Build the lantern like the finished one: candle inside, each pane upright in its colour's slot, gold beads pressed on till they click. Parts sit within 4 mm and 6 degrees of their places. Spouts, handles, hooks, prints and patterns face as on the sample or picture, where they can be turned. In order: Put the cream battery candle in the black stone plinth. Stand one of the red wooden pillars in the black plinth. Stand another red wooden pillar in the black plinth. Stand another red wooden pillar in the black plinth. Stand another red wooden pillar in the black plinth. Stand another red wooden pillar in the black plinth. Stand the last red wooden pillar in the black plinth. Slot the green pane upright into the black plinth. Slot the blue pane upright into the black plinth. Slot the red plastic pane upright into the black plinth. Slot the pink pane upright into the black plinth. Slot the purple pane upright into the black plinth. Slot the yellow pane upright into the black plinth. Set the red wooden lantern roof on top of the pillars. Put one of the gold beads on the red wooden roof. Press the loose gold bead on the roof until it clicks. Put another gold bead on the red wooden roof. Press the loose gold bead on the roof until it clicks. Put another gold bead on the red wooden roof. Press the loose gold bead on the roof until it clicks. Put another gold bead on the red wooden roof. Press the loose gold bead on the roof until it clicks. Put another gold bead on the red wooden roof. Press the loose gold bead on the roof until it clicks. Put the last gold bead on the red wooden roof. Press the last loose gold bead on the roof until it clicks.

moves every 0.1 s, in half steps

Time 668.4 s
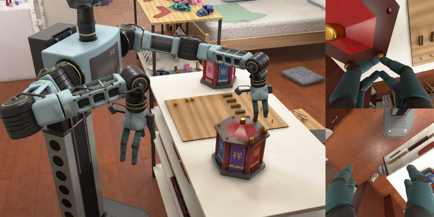C531 R484667472500600500540500592111t519434631i519566631m481566631r481434631e414623445 L599694560517598498513500599000t518508631i519493631m481494631r481506631e530644609

hold
L502500504t500495498i500509497m500508496r500492496
L500476508t500499499i500503498m500503498r500497498
L488456533500496498500t500508500i500493500m500492499r500508499
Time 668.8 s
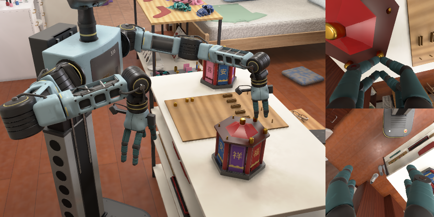C531 R485667472500600500540500592111t519434631i519566631m481566631r481434631e414623445 L599694560516599498513500599000t518508630i519493631m481494631r481506631e530644609

L471442563500492498500t500514501i500486500m500485500r500515500
L450458596500490498500i500485501m500485500r500515500
L440488619500488500500
L436516629500488500500
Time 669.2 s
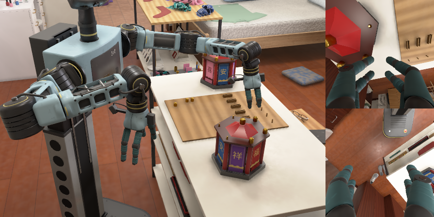C531 R484667472500600500540500592111t519434631i519566631m481566631r481434631e414623445 L594687572518598499509500600025t518521631i519480631m481480631r481520631e531645627

L436532631500488502500
L436540631500488502500
L434542631500488502500
L434544631500488502500
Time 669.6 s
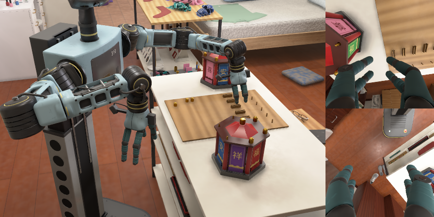C531 R485667472500600500540500592111t519434631i519566631m481566631r481434631e414623445 L583694594519598500501500600027t518522631i519478631m481478631r481522631e524648650

L432544629500488502500
L434544629500488502500
L436544629500488502500
L436544629500488502500
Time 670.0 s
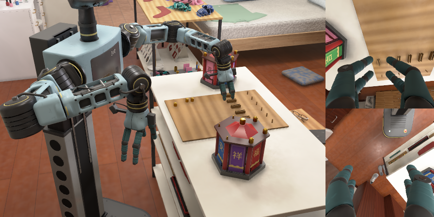C531 R485667472500600500540500592111t519434631i519566631m481566631r481434631e414623445 L573701615519598501495500600027t518522631i519478631m481478631r481522631e512646668

L436544627500488502500
L436544627500490502500
L436544627500490502500
L436542627502488502500
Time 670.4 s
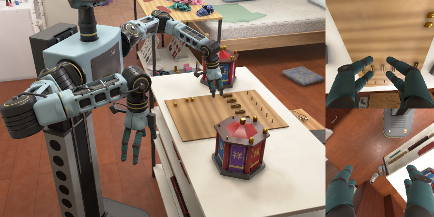C531 R485667472500600500540500592111t519434631i519566631m481566631r481434631e414623445 L563709635518598501489501599027t518522631i519478631m481478631r481522631e497638681

L436542627502488502500
L436542627500488500500
L436544625500488500500e429446521
L438546623500488500500
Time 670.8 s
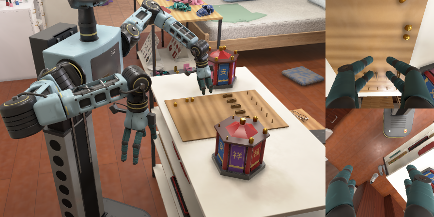C531 R485667472500600500540500592111t519434631i519566631m481566631r481434631e414623445 L553716655518598503483500598027t518522631i519478631m481478631r481522631e485627686

L440548619500488500500
L449548603
L458544582
L473536555
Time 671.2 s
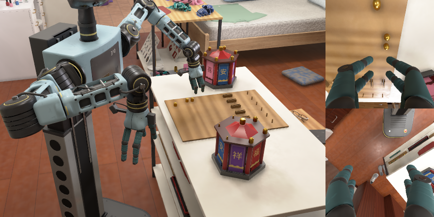C531 R485667472500600500540500592111t519434631i519566631m481566631r481434631e414623445 L546723669518598503479501598027t518522631i519478631m481478631r481522631e478622687

L482528533
L491520516
L494512506
L498506500
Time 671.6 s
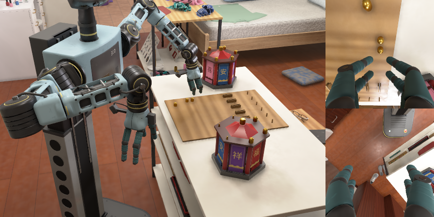C531 R485667472500600500540500592111t519434631i519566631m481566631r481434631e414623445 L544727674517598503478500598027t518522631i519478631m481478631r481522631e478622687

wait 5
L498498498
hold
L498498498
L498498498
hold
hold
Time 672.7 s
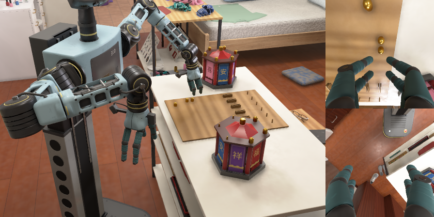C531 R485667472500600500540500592111t519434631i519566631m481566631r481434631e414623445 L544727673517598504478500598027t518522631i519478631m481478631r481522631e479623687

L498522502
L498544506
L498556506
L496554504
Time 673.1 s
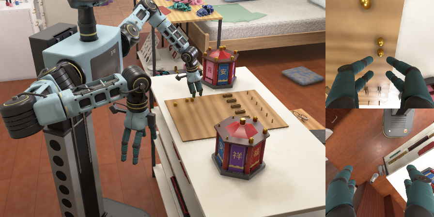C531 R485667472500600500540500592111t519434631i519566631m481566631r481434631e414623445 L544731674517598503478500598027t518522631i519478631m481478631r481522631e481625687

L496540502502500500500
L496526500
hold
L498506498500500500500
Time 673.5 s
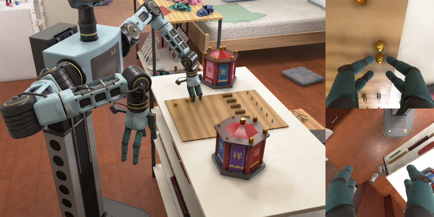C531 R485667472500600500540500592111t519434631i519566631m481566631r481434631e414623445 L544737674517598504478500598027t518522631i519478631m481478631r481522631e484628686

hold
hold
hold
L498498500
Lt500494500i500505500m500505500r500495500
